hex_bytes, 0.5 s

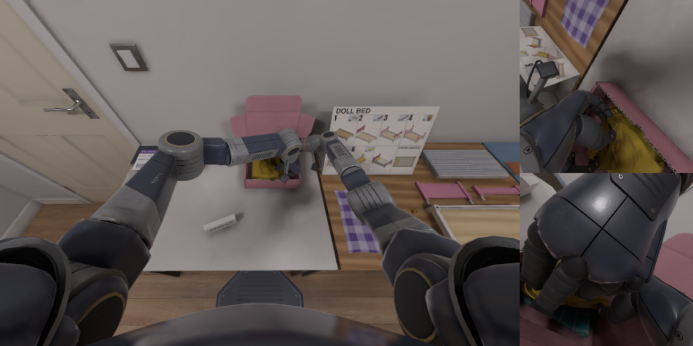R 74 636 533, -44 84 31, -89 -46 0, 26, tips 14 26 124, 24 67 126, 6 68 125, -10 40 66, -22 39 59. L 94 635 435, -44 84 33, -89 -46 0, 24, tips 14 -28 125, 24 -66 125, 6 -66 125, -10 -41 66, -21 -39 60. Base. Head 0 56. Camera 1488, 0 83 56, 100 0 0

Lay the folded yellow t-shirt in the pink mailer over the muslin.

7C47937168718087DDABA8097DD8008018338008018288018008008008008008007B378A71886680D7DFB0080A82D7FF8017D88008017DE800800800800800800800800800800800800
